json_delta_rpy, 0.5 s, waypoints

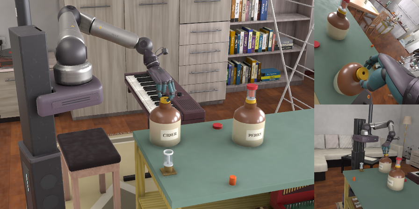R 464 -6 214, 0 0 -100, 22 -97 0, 43, tips 15 17 124, 24 76 125, 6 75 125, -10 41 63, -22 39 58. Base. Camera -494 -1529 927, 48 79 -38, 86 -52 0

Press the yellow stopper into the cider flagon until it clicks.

{"arm": {"position": {"x": 2.4, "y": 0.5, "z": 6.2}, "grip": 0.00, "thumb": {"thumb_x": 3.8, "thumb_y": 40.3, "thumb_z": -12.2}, "index": {"index_x": -2.4, "index_y": -24.5, "index_z": -5.1}, "middle": {"middle_x": -1.0, "middle_y": -23.1, "middle_z": -5.9}, "ring": {"ring_x": 0.0, "ring_y": -0.4, "ring_z": -0.5}, "little": {"little_x": 0.8, "little_y": 0.0, "little_z": -0.3}}, "base": {"forward": -0.4, "left": 0.6, "turn_left": 0.0}}
